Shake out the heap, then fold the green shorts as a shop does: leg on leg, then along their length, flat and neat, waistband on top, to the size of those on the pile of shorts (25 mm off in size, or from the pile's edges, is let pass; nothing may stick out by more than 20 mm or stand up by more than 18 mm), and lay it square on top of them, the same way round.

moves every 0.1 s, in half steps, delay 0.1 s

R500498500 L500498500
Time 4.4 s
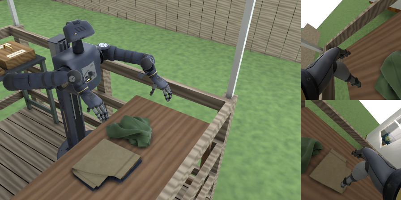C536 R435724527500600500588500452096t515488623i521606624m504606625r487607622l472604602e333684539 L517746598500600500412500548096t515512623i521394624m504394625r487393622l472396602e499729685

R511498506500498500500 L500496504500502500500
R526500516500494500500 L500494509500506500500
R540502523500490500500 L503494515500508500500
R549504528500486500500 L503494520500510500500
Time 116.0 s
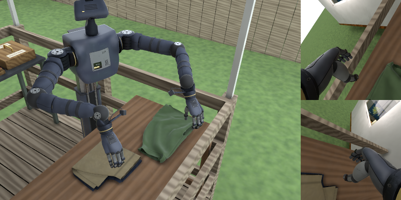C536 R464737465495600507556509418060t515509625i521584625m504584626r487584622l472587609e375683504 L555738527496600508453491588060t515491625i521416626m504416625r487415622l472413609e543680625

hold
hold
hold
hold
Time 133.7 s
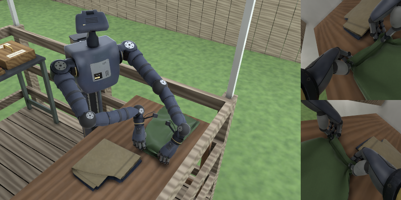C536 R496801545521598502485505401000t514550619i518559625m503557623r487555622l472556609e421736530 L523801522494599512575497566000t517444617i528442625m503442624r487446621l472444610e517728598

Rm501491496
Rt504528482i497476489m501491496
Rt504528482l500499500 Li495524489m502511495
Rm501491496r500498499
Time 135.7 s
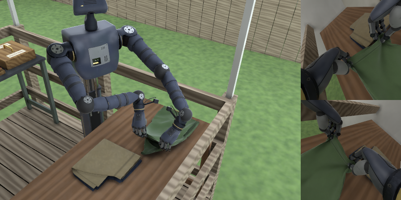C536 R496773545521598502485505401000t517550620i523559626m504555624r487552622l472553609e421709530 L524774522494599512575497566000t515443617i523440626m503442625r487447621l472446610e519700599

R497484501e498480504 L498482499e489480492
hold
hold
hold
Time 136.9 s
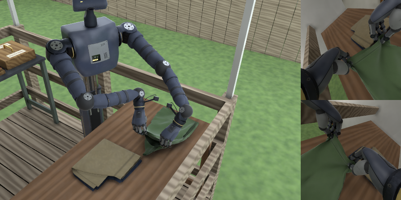C536 R496770546521598502485505401000t517550620i523559626m504555624r487552621l472553609e421706531 L524770523494599512575497566000t515443617i523440626m503442625r487447621l472446610e522697601

R503480511497498501500i496475488 L506478510
R503478511497496501500 L508476511497498501500
R505476512 L510474514497496501500
R507472513500498500500 L511470517499496502500
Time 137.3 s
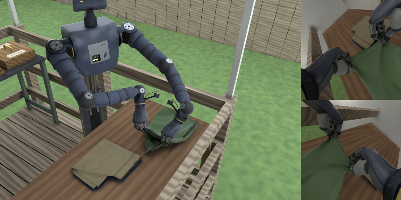C536 R497766548521598501488504401000t517550620i523559626m504555624r487552621l472553609e423705531 L526766526494599511574497568000t515443617i523440626m503442625r487447621l472446610e527696607

R506470514500496500500 L511468517499496502500m502512495
R506468514499494502500 L511464517499494502500t505479486
R506464514499494502500 L511462517499494502500
R509462514497494501500e514476498 L512458520497494501500i497526488
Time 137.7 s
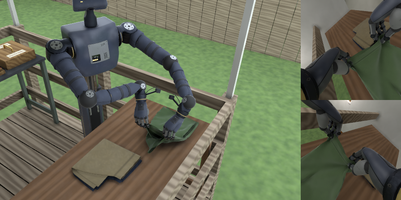C536 R499759551520598502491504400000t517550620i523559626m504555624r487552621l472553609e425702531 L528759530492599510571499570000t515443617i522440626m503441625r487447621l472446610e533694614

R509460514497494501500 L514456521497494501500
R507458513499494502500 L515454519499492502500
R505456512499492502500 L513454518499492502500
R505452507497490501500 L512452515497492501500
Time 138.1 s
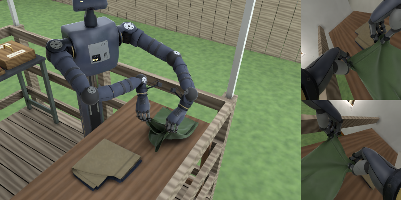C536 R501751554519598501496502400000t517550620i523559626m504555624r487552621l472553609e428697531 L531751534491599508567500574000t515443617i523440626m503441625r487447621l472446610e539691622

R504450505497490501500 L510448514497490501500e522474532
R502450501497490501500 L510446512499488502500
R501448498497490501500 L510446512499488502500
R500444496497488501500e499464484 L509442509496488503500
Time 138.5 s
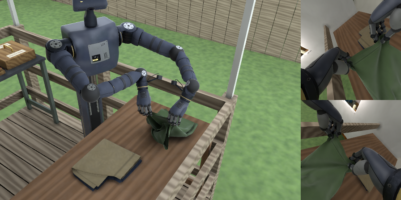C536 R502740554518598501504500400000t517550620i523559626m504555624r487552621l472553609e429692529 L534740537490599506561502579000t515443617i523440626m503441626r487447621l472446610e543686629

R501442494497486501500e501444480 L510440507496486503500
R500440491497486501500e499434479 L510438507496486503500
R501438489496484503500 L511436510496484503500
R501438489496482503500 L511436510496482500500
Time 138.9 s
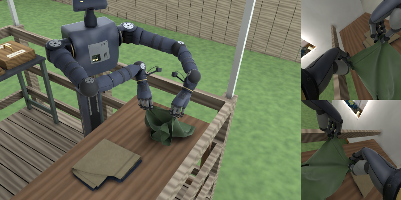C536 R503728552516599500515498401000t517550620i523559626m504555624r487552622l472553609e429679525 L536728539488599502552505585000t515443617i523440626m503441626r487447621l472446610e546681635

R502436488497482501500 L511436510496482500500
R502436488497482501500 L511436510496482503500
R503436486496480500500 L511434510496480503500e509468525
R503436486496480500500 L511436510497480501500
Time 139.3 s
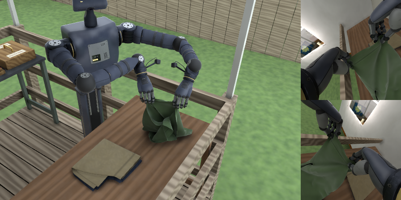C536 R504714549516599500529495404000t517550620i523559626m504555624r487552622l472553609e426672522 L538714541487599497539508592000t515443617i523440626m503441626r487447621l472446610e548675642

R503436486497480501500e483458485 L509436509497480501500
R504438484497480501500 L509438509496480500500
R505440482497480501500 L507438508496480500500
R503442481497480501500 L506440505497480501500
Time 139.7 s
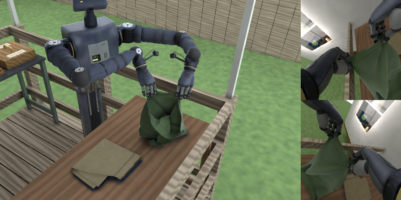C536 R505702546515599500543494410000t517550620i523559626m504555624r487552622l472553609e423664519 L540701543488599492525511596000t515443617i523440626m503441626r487447621l472446610e549670647

R500440478498480499500 L504442502497480501500
R498442470498480499500 L499442497498480499500t505481488i497525489m502512494
R497442467496480498500 L497442492498480499500t505480487
R494444463498482499500e469472486 L493444487498480499500t505479485i497526488m502513493
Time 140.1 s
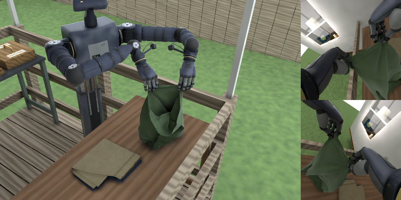C536 R505689540515599500557492418000t517550620i523559626m504555624r487552622l472553609e417658516 L541689542489599489510512599000t515443617i522439626m503441626r487447621l472446610e549665648

R494446461498482499500 L493446487497482501500
R494450461498482499500 L491448486497482501500e497470492
R494454461498482499500e475504487 L490452486500482500500t504481488i497525489m501513494
R494456461498482499500e479508489 L490456486500482500500t504480487
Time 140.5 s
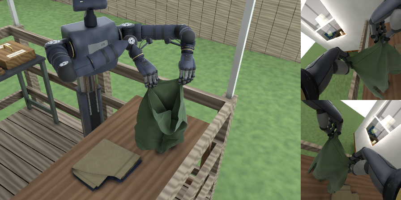C536 R505679531515599501567490427000t517550620i523559626m504555624r487552622l472553609e411655513 L539678539491599486496514599000t516443617i523440626m504441626r487447621l472446610e548658645

R493460462500482500500e478500491 L488458485498482499500t504481488
R493460465500482500500e475490492 L488462485498482499500t504487493i498521492m501511495
R493464467500484500500 L489464487500482500500t505484490i499524490m502512494
R493468467500484500500 L488468489500484500500i499523490
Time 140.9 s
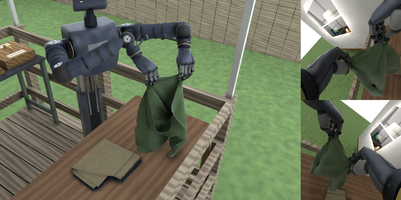C536 R504671524515599503577491436000t517550620i523559626m504555624r487552622l472553609e406654511 L537671535493599484483514597000t514444617i519439626m502440626r487447621l472446610e547653641

R493472467500484500500 L486470488500484500500t506483490i500524490
R493474467500486500500 L487474486500484500500t507480487i501526488m502514493
R492476469501486498500 L487476486501486498500t505478485i497527488
R492480471501488498500 L485478485501488498500t501483490i492521491m500510495r500501500
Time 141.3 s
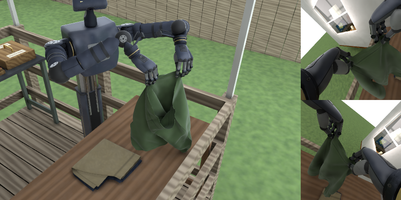C536 R502666517514599505583491446000t517550620i523559626m504554624r487552622l472553609e403653510 L534666532495599484472514595000t517444618i525440626m503443625r487447621l472446610e546649637

R493482474500490500500 L484480487500488500500t501490495i495518493m501508497
R492482476498490499500 L488484489500490500500t502494497i497517494m502506497
R493484478498490499500 L489486490500492500500t502498499i498515495m502505497
R495488484500492500500 L490488493500492500500t502497499m502506497l500501500
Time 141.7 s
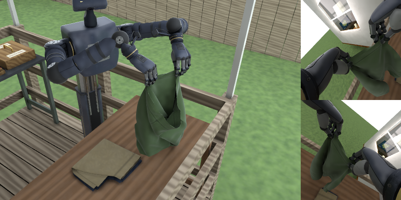C536 R501663511514599505587490452000t517550620i523559626m504554624r487552622l472553609e401653510 L532663529496599484464514592000t515444618i522439626m503442626r487448621l472446610e544646633

R496490487500494500500 L492488494500494500500t502495498i498516494
R497490489500494500500 L494490495500496500500t502491496i497518493m501508496
R496492491 L495492497498496499500t501497499i497515495m501507497
R497494496
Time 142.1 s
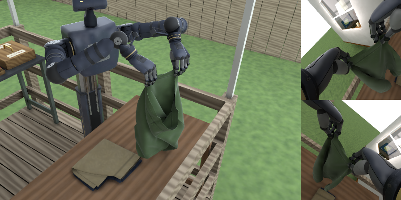C536 R501661509514599506589490456000t517550620i523559626m504554624r487552622l472553609e401653510 L530661528497599483461514591000t515444618i522439626m503441626r487448621l472447610e543645631

Lt502493497i498518494m502508496
Lt503488494i498520492m502509495
Lt504485491i497522490m502511494
Lt504481488i497524489m501512493
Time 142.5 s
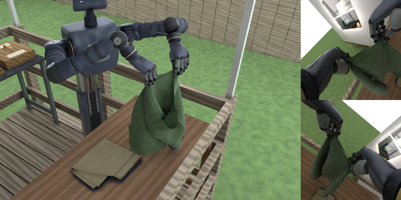C536 R501661508514599506589490456000t517550620i523559626m504554624r487552622l472553609e401653510 L530661528497599483461514591000t515444618i522439627m504441626r487448621l472447610e543645632

Lt503488494i498520492m501510495
Lt505487494i501522492 B499500503
Lt506484490i501525490m503513494 B493500512
Lt505480487i498527489m502514493 B485500528
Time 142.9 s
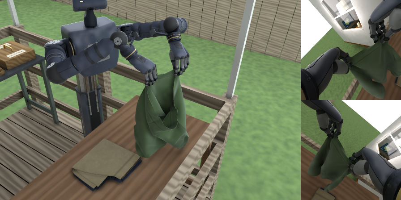C536 R502662510514599506590490457000t517550620i523559626m504554624r487552622l472553609e402653511 L531662530497599483459514590000t516444618i523439627m504440627r487448621l472447610e542645634

R499494511 L499492511t505477484i497528487m501516492 B477499544
B471498558
R501492516 L501490516 B466498565
L502494510500498500500r500501500 B464498568
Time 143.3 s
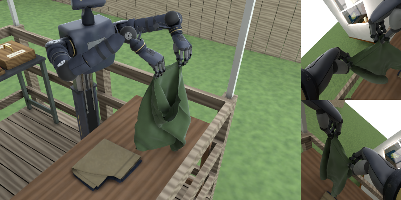C536 R513661536512599508596490472000t517550620i523559626m504554624r487552622l472553609e415653520 L539661561500599483445514583000t515444618i522439627m502442626r487448621l472447610e533645665

R496496500500498500500 L497496501 B464498568
B467498564
L496496495500500500500 B471498554
R498498495 B478499541
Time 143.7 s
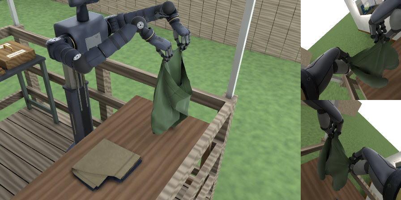C536 R520661569510599511599490492000t517550620i523559626m504554624r487552622l472553609e427653534 L541661598503599483430514570000t515444618i522439627m502442626r487449621l472447610e515645698

L502498496 B485499526
B494500511
R500500487 L504500488
hold
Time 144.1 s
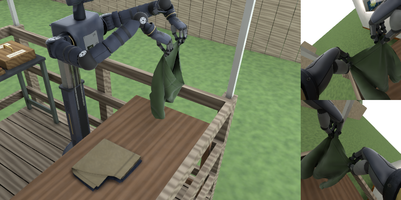C536 R521661578510599511599490497000t518550620i523559626m504554624r487552622l472553609e430653537 L540661607504598483427514567000t515444618i522439627m502442626r487449621l472447610e510645706

R502500492500502500500 L501500494
hold
hold
R495494504
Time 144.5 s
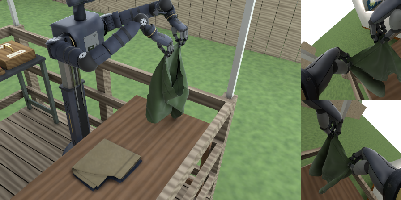C536 R521661576510599511599490496000t517550620i523559626m504554624r487552622l472553609e429653537 L540661606504599483427514567000t515444618i522439627m502442626r487449621l472447610e510645706

hold
hold
hold
hold
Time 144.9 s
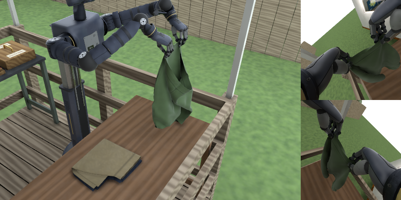C536 R521661576510599511599490496000t517550620i523559626m504554624r487552622l472553609e429653537 L540661606504599484427514567000t515444618i522439627m502442626r487449621l472447610e510645706

R498496504
hold
hold
hold
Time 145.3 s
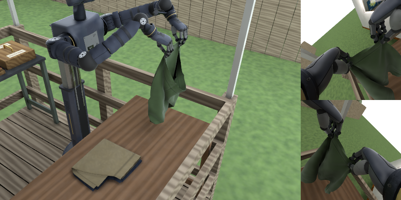C536 R521661577510599511599490496000t517550620i523559626m504554624r487552622l472553609e429653537 L540661606504599483427514567000t515444618i522439627m502442626r487449621l472447610e510645706

hold
hold
hold
hold
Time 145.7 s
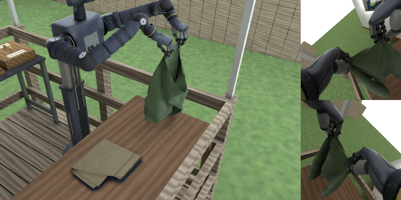C536 R521661576510599511599490496000t517550620i523559626m504554624r487552622l472553609e429653537 L540661606504599483427514567000t515444618i522439627m502442626r487449621l472447610e510645706

hold
hold
hold
hold
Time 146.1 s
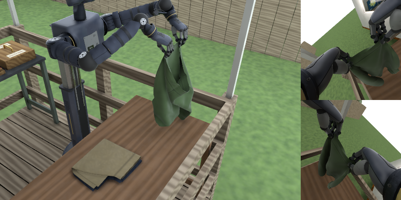C536 R521661576510599511599490496000t517550620i523559626m504554624r487552622l472553609e429653537 L540661606504599483427514567000t515444618i522439627m502442626r487449621l472447610e510645706

hold
hold
hold
hold
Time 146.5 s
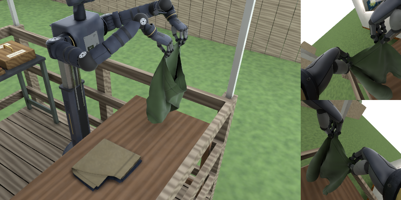C536 R521661576510599511599490496000t517550620i523559626m504554624r487552622l472553609e429653537 L540661606504599483427514567000t515444618i522439627m502442626r487449621l472447610e510645706

hold
hold
hold
hold
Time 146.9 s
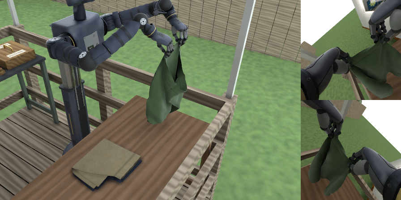C536 R521661576510599511599490496000t517550620i523559626m504554624r487552622l472553609e429653537 L540661606504599483427514567000t515444618i522439627m502442626r487449621l472447610e510645706

hold
hold
hold
hold
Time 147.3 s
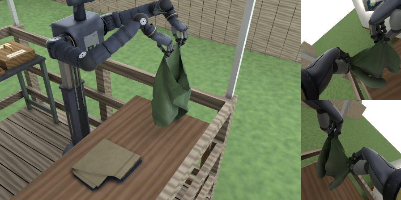C536 R521661576510599511599490496000t517550620i523559626m504554624r487552622l472553609e429653537 L540661606504599483427514567000t515444618i522439627m502442626r487449621l472447610e510645706

hold
hold
hold
hold
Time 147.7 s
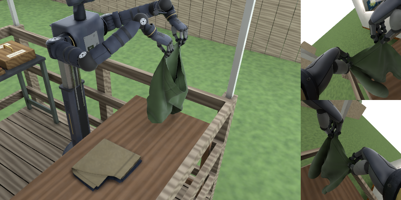C536 R521661576510599511599490496000t517550620i523559626m504554624r487552622l472553609e429653537 L540661606504599483427514567000t515444618i522439627m502442626r487449621l472447610e510645706

hold
hold
hold
hold
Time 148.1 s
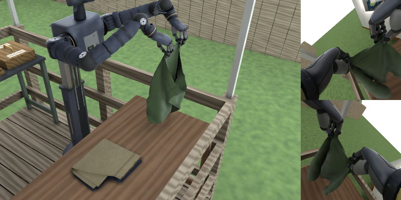C536 R521661576510599511599490496000t517550620i523559626m504554624r487552622l472553609e429653537 L540661606504599483427514567000t515444618i522439627m502442626r487449621l472447610e510645706

hold
hold
hold
hold
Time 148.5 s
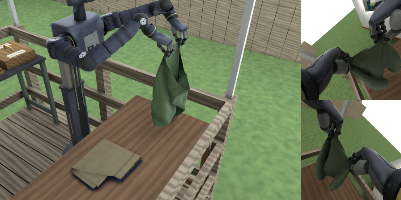C536 R521661576510599511599490496000t517550620i523559626m504554624r487552622l472553609e429653537 L540661606504599483427514567000t515444618i522439627m502442626r487449621l472447610e510645706

hold
hold
hold
hold
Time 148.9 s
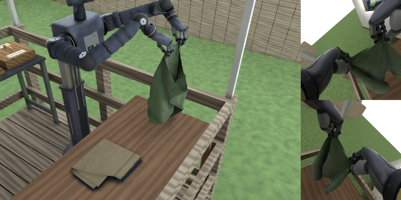C536 R521661576510599511599490496000t517550620i523559626m504554624r487552622l472553609e429653537 L540661606504599483427514567000t515444618i522439627m502442626r487449621l472447610e510645706

hold
hold
hold
hold
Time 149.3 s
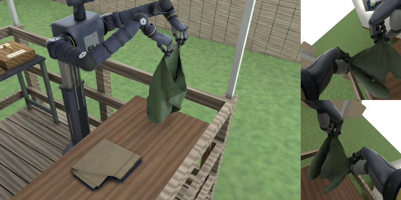C536 R521661576510599511599490496000t517550620i523559626m504554624r487552622l472553609e429653537 L540661606504599483427514567000t515444618i522439627m502442626r487449621l472447610e510645706

hold
hold
hold
hold
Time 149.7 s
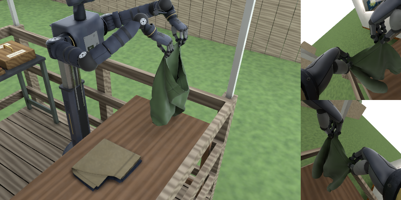C536 R521661576510599511599490496000t517550620i523559626m504554624r487552622l472553609e429653537 L540661606504599483427514567000t515444618i522439627m502442626r487449621l472447610e510645706

hold
hold
hold
hold
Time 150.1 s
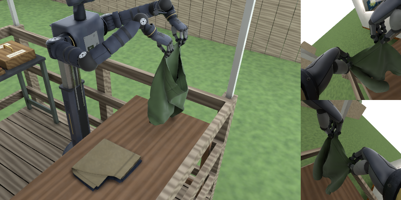C536 R521661576510599511599490496000t517550620i523559626m504554624r487552622l472553609e429653537 L540661606504599483427514567000t515444618i522439627m502442626r487449621l472447610e510645706

hold
hold
hold
hold
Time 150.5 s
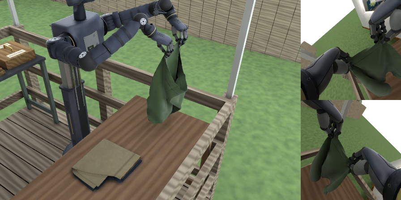C536 R521661576510599511599490496000t517550620i523559626m504554624r487552622l472553609e429653537 L540661606504599483427514567000t515444618i522439627m502442626r487449621l472447610e510645706

hold
hold
hold
hold
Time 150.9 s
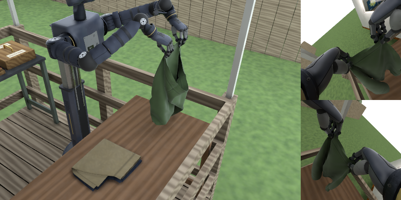C536 R521661576510599511599490496000t517550620i523559626m504554624r487552622l472553609e429653537 L540661606504599483427514567000t515444618i522439627m502442626r487449621l472447610e510645706

hold
hold
hold
hold
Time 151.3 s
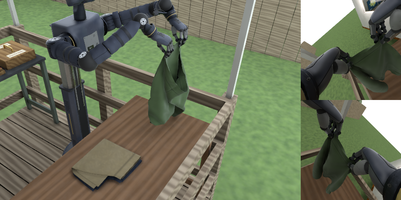C536 R521661576510599511599490496000t517550620i523559626m504554624r487552622l472553609e429653537 L540661606504599483427514567000t515444618i522439627m502442626r487449621l472447610e510645706

hold
hold
hold
hold
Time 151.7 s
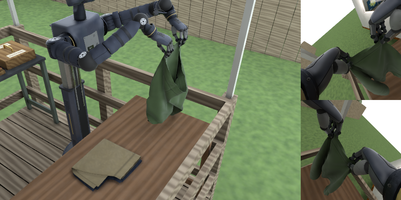C536 R521661576510599511599490496000t517550620i523559626m504554624r487552622l472553609e429653537 L540661606504599483427514567000t515444618i522439627m502442626r487449621l472447610e510645706

hold
hold
hold
hold
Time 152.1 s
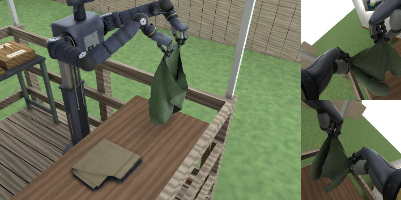C536 R521661576510599511599490496000t517550620i523559626m504554624r487552622l472553609e429653537 L540661606504599483427514567000t515444618i522439627m502442626r487449621l472447610e510645706

hold
hold
hold
hold
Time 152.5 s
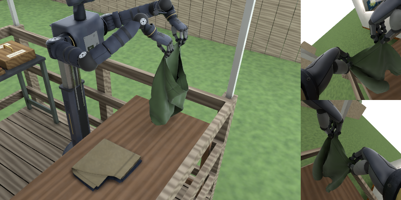C536 R521661576510599511599490496000t517550620i523559626m504554624r487552622l472553609e429653537 L540661606504599483427514567000t515444618i522439627m502442626r487449621l472447610e510645706

R497500501501500498500
R497504501504500497500
R498510499506500497500
R498514499509500496500
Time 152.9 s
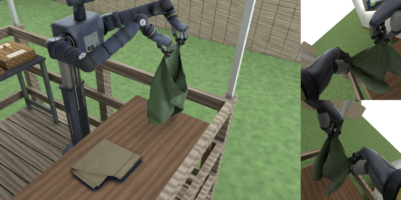C536 R521663577512598513599489496000t517550620i523559626m504554624r487552622l472553609e429655536 L540661606504599483427514567000t515444618i522439627m502442626r487449621l472447610e510645706

R500516500513500493500
R499520502514500491500
R501522503515500492500
R501524503515500492500
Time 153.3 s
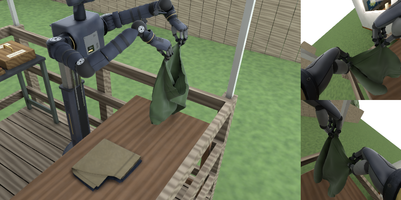C536 R521668577517596523599484494000t517550620i523559626m504554624r487552622l472553609e426662533 L540661606504599484427514567000t515444618i522439627m502442626r487449621l472447610e510645706

R500526504516500490500
R502528505519500490500
R503530506519498490500
R503530506519500490500
